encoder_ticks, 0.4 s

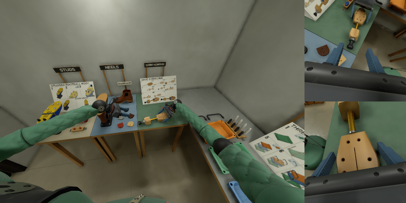R joints 43 16 -51 62 -89 84 -93, 814 16 24, -36 68 -65, 88 48 2, 104. L joints 16 66 -34 122 -103 41 -20, 653 288 226, 43 -63 -65, -83 -56 0, 56. Torso joints 818. Base. Camera 145 17 824, 74 10 -66, 14 -99 0
2537,2231,1473,2748,1037,2999,987,104,2235,2802,1662,3437,882,2519,1817,56,818,0,0,2048

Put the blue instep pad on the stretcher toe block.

2541,2239,1474,2767,1039,3005,1001,104,2351,2648,1594,3332,828,2625,1788,48,818,0,0,2048
